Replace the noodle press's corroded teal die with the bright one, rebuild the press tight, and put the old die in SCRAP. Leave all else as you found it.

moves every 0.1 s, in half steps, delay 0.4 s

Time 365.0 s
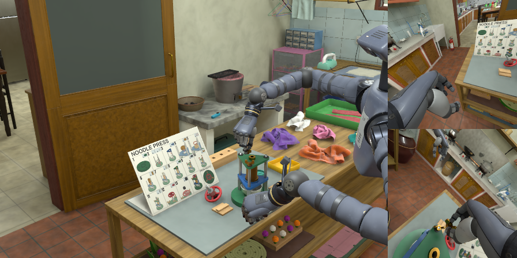C522 R547674633500600500447500415003t516534624i516560626m507545563r490543556l478542551e620621703 L541684530504591542600500491015t515474624i515432625m507457574r490460566l478461559e618646448

R491506550501412499500e442504447
R494508548503420500500e442496447
R494510545503432500500
R496510541503444500500
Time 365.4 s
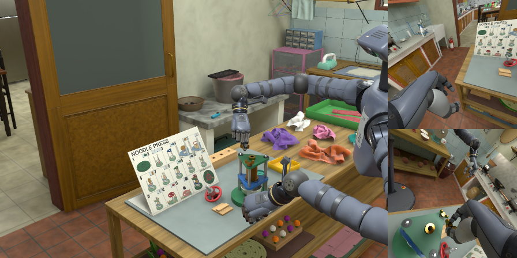C522 R545675644499600499508499400003t516534624i516560626m507545563r490543556l478542551e614626698 L541684530504591542600500491015t515474624i515432625m507457574r490460566l478461559e618646448

R498510534503460500500
R500512521503480500500
R501512510
R501506504503498500500
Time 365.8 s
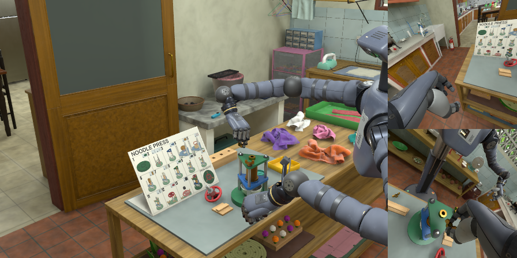C522 R543677654500600499560499420003t516534624i516560626m507545563r490543556l478542551e602627688 L541684530504591542600500491015t515474624i515432625m507457574r490460566l478461559e618646448

hold
hold
hold
hold
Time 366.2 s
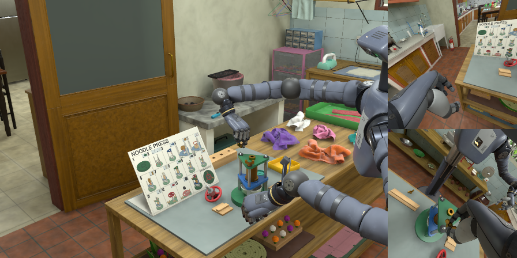C522 R543679658500600499570500429003t516534624i516560626m507545563r490543556l478542551e599627684 L541684530504591542600500491015t515474624i515432625m507457574r490460566l478461559e618646448

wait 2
R497512500497500497500
R494522500493500495500
R496524498493500495500
R497520500
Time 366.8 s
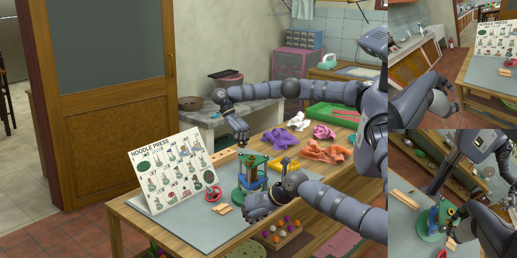C522 R543679658500600500571500429003t516534624i516560626m507545563r490543556l478542551e599627684 L541684530504591542600500491015t515474624i515432625m507457574r490460566l478461559e618646448

R500516500
R501512499
R500510500
R500508500
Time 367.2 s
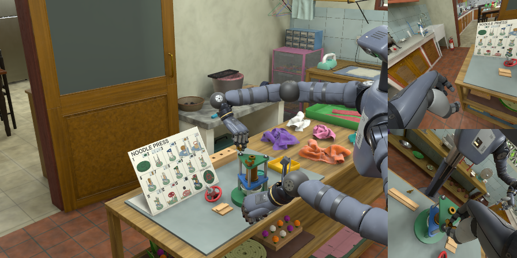C522 R542684657503600496570495429003t516534624i516560626m507545563r490543556l478542551e598630681 L541684530504591542600500491015t515474624i515432625m507457574r490460566l478461559e618646448

R500506500
Rt499510497
hold
hold
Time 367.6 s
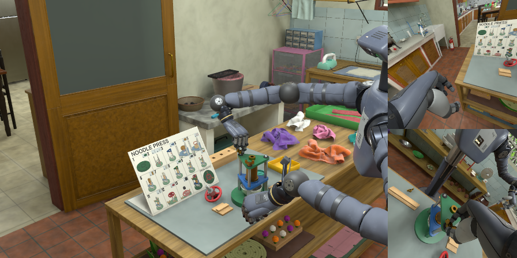C522 R542686658503600496570495429003t516534624i516560626m507545563r490543556l478542551e597631681 L541684530504591542600500491015t515474624i515432625m507457574r490460566l478461559e618646448

R500502503500548500500e532500542
R500502503500596500500
R502502506500612500500e591504593
R504502504499614501500
R503500503499612501500t505511497
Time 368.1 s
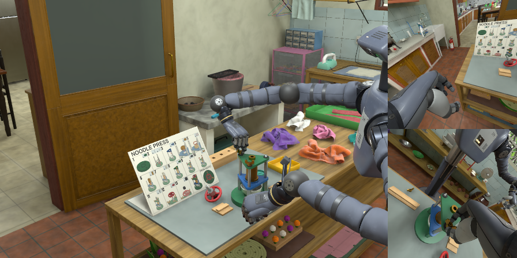C522 R542687657502600496567496426004t515534624i516559626m507545563r490543556l478542551e597632681 L541684530504591542600500491015t515474624i515432625m507457574r490460566l478461559e618646448

R501500501499608501500e590486559
R499500501499592501500e570460542
R501500501497574503500e542442527
R501500501499566501500e526438514 Le500502500
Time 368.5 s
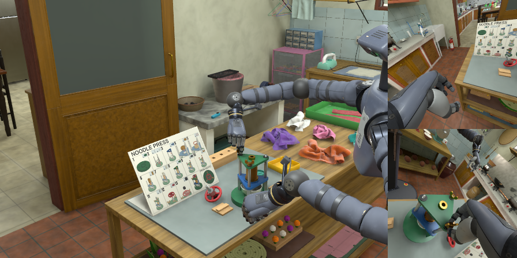C522 R543687658499600497490497401003t511535623i516559625m507545563r490543556l478542551e615632699 L541684531504591542600500491015t515474624i515432625m507457574r490460566l478461559e618646448

R501500501500562500500t506511497
R501502501500558500500e506458500
R501502501500554500500
R501500501500554500500
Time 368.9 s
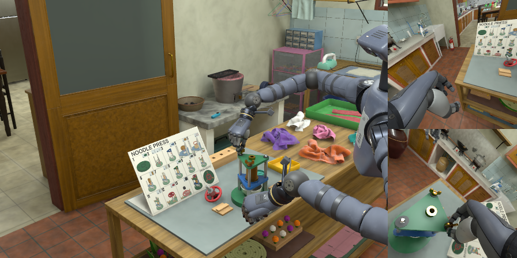C522 R543687658496600497431496427003t512534624i516559625m507545563r490543556l478542551e629624708 L541684530504591542600500491015t515474624i515432625m507457574r490460566l478461559e618645448

R501502501500556500500
R500502500500566500500
R500500500499576501500t506512497i501490497e474508489
R500500500499582501500
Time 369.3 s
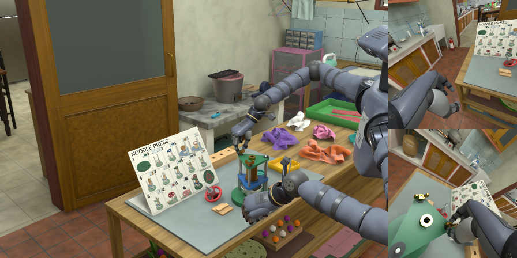C522 R543687658496600500407496462003t513534624i516559625m507545563r490543556l478542551e631615709 L541684530504591542600500491015t515474624i515432625m507457574r490460566l478461559e618646448

R499500499500596500500
R499502499500608500500e414508448
R499502499500614500500 Le501498501
R499502499501614499500e414516430
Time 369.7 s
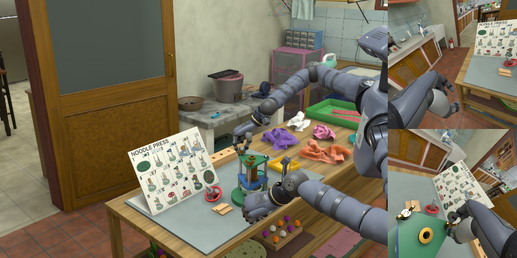C522 R543687658495600501401495513003t514534624i516559626m507545563r490543556l478542551e628616707 L541684530504591542600500491015t515474624i515432625m507457574r490460566l478461559e618646448

R499500499500614497500e421516426 Le499504499
R500500497500600497500e436500431
R501500499500556497500
R501500499499518499500
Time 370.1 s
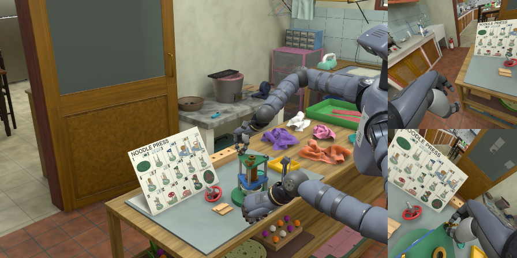C522 R543687658497600503442495581003t515534624i516559626m507545563r490543556l478542551e612618698 L541685530504591542600500491015t515474624i515432625m507457574r490460566l478461559e618645448

hold
hold
Rt503508498i501493498
Rt500502500i500498500
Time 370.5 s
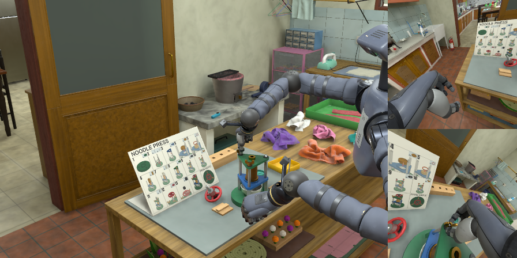C522 R543687658500600505494495600003t515534624i516559626m507545563r490543556l478542551e600620685 L541684530504591542600500491015t515474624i515432625m507457574r490460566l478461559e618645448

Rt500499500i500501500
Rt500498500i500502500
Rt501497499i500503499
hold
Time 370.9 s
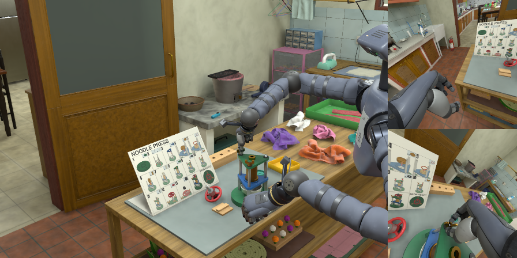C522 R543687658500600504495496600004t515534624i516560626m507545563r490543556l478542551e600620685 L541684530504591542600500491015t515474624i515432625m507457574r490460566l478461559e618645448

Rt500498500m500500501r500500501
Rm500501503r500498504l500500503
R499496501500486500500m500499506r500499503l501498505e505488506
R497480503494446500500m500497506r500497504l501497504
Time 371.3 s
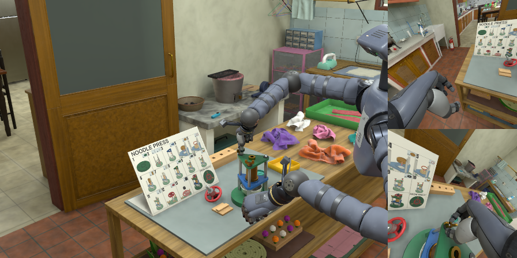C522 R543687658500600504495496600008t515531624i516562625m507545563r490543556l478542551e600620685 L541684530504591542600500491015t515474624i515432625m507457574r490460566l478461559e618645448

R500466503492408499500m500498506r500499505l501498504
R503468503494394500500t500501500m499500505l500499503e577464568
R503476503497392500500r500501503
R500484500500392500500m500500502r500500502l500500502
R499492499500394500500r500500502e576500550
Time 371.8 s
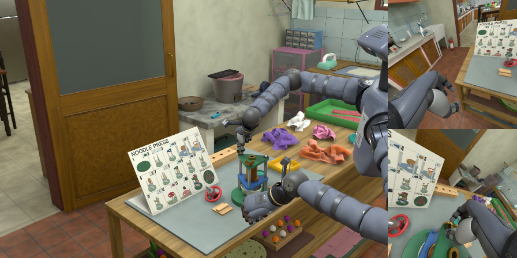C522 R542685658500600502477498597009t515530624i515564625m507544568r490541560l479540555e603617688 L541684530504591542600500491015t515474624i515432625m507457574r490460566l478461559e618645448

R500498500499404501500m500500501e564494536
R500500500499412501500
R500500500500420500500e532492515
R499500501499430501500
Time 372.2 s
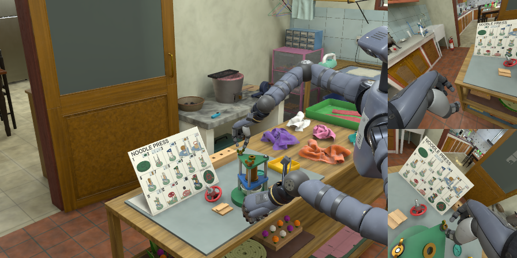C522 R543680658500600500413500550008t515530624i516564625m506544573r490540565l478539559e620613702 L541684530504591542600500491015t515474624i515432625m507457574r490460566l478461559e618646447

R499500501497434500500
R500500503500434500500
R499500501501434501500e493540501
R500500500500432500500e485558498
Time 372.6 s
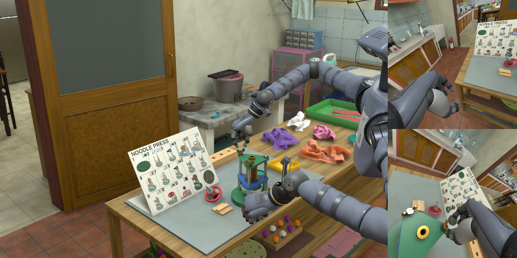C522 R543679658500600501401501483008t515530624i516564625m506543574r490540566l479539560e630611708 L541684530504591542600500491015t515474624i515432625m507457574r490460566l478461559e618645447

R500502500500426500500e474564489
R500508500500412500500e453562475
R500516500500408500500
R499524499499442501500
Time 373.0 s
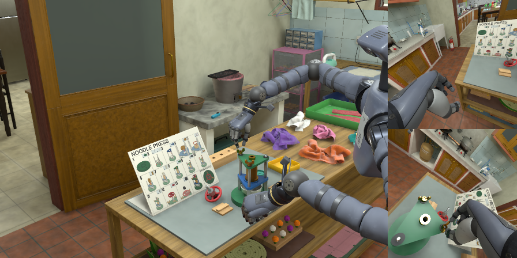C522 R543679658500600501421500438008t515531624i516564625m506543574r490540566l479539560e630616708 L541684530504591542600500491015t515474624i515432625m507457574r490460566l478461559e618645447

R500530497500490500500
R503518500501544499500
R503506503501580501500
R503500503500586503500e555472532
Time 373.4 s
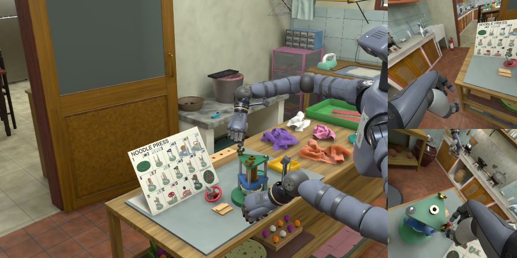C522 R543681658500600500473500404008t515531624i516564625m506543574r490540566l479539560e621628704 L541684530504591542600500491015t515474624i515432625m507457574r490460566l478461559e618645447

R503500500500578500500
R499500499500574500500
R499500499500572500500i499498500
R501500499500570500500e507502502
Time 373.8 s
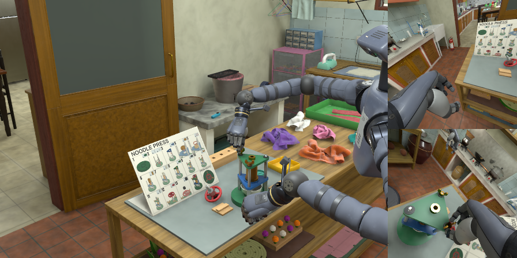C522 R543685658500600500451501413008t515531624i516564625m506543574r490540566l479539560e626629706 L541684530504591542600500491015t515474624i515432625m507457574r490460566l478461559e618645447

R500500500500572500500
R499500501499578501500
R499500501499586501500e467502484
R497500500500594500500
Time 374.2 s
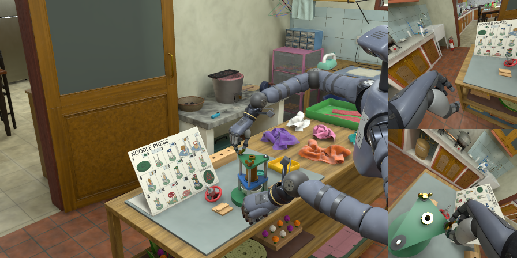C522 R543685658500600501411501453009t514530624i515564625m506543574r490540566l479539560e632624709 L541684530504591542600500491015t515474624i515432625m507457574r490460566l478461559e618645447

R497498500500602500500i500498500
R499500501500608500500t502501500
R499500501500610500500e417510440
R500500500501610499500i500499499
